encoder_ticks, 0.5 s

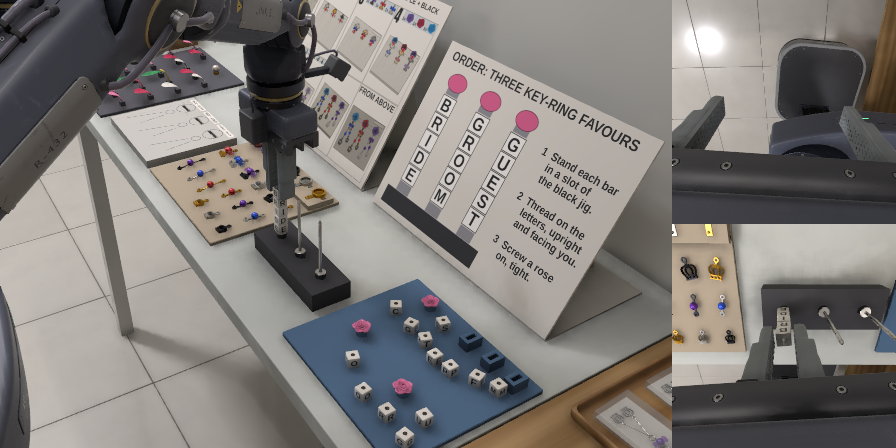R joints -34 71 5 55 -23 68 36, 524 141 107, 0 0 -100, 20 -98 0, 18. L joints -15 -10 -2 132 -22 65 24, 262 217 230, 0 0 -100, 0 -100 0, 110. Torso joints 529. Base. Camera 230 -654 615, 35 75 -56, 91 -42 0
1663,2853,2107,2674,1789,2824,2455,18,1875,1932,2024,3551,1796,2784,2320,110,529,0,0,2048

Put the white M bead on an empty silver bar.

1684,2776,2085,2703,1813,2860,2512,18,1874,1933,2024,3550,1796,2784,2320,110,529,0,0,2048
